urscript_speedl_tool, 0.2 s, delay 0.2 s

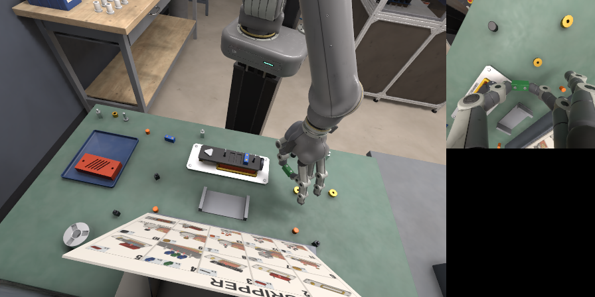R 248 537 335, 0 100 -1, 46 -1 -89, 30, tips 0 -29 175, 30 95 176, 0 24 177, -30 95 176. Base. Camera 641, 7 80 59, 100 -9 0

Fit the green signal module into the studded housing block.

speedl(in_tool([-0.187, -0.145, -0.041, -0.02, -0.03, 0.96]), a=5)
rq_move(229)
set_thumb([0.000, 0.000, 0.000])
set_index([0.000, 0.000, 0.000])
set_middle([0.000, 0.000, 0.000])
set_ring([0.000, 0.000, 0.000])
set_base([0.000, 0.000, 0.00])
